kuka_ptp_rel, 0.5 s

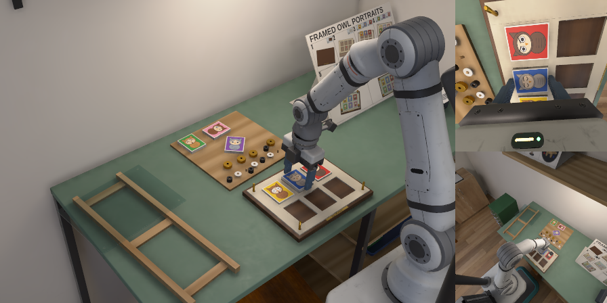R joints 2 20 125 4 33 82, 481 -6 37, 4 4 -100, -100 -5 -4, 69. Torso joints 508. Base. Camera -319 810 1032, 63 -46 -63, -58 -81 0

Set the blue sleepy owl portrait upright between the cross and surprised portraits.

PTP_REL {A1 -0.98, A2 0.93, A3 -0.92, A4 -3.78, A5 1.49, A6 4.48}
GRIP(57.7)
